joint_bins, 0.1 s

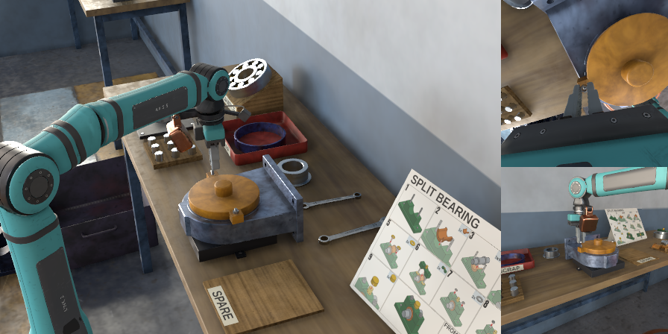R joints -19 -8 103 0 84 -139, 551 168 149, 0 0 -100, -37 -93 0, 12. Camera -221 -1222 1054, 46 73 -50, 83 -56 -5

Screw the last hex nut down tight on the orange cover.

128 128 128 128 128 127 0
